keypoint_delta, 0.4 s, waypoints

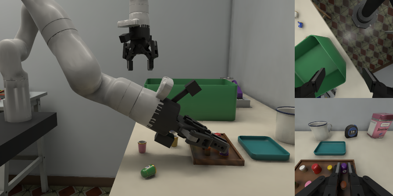R 145 194 524, 89 45 -5, -6 0 -100, 17. L -27 66 957, 1 100 -8, -80 6 60, 85. Camera 232, 0 19 98, 100 0 0

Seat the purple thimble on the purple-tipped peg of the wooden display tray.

R501504500500501515498501485 L500500500
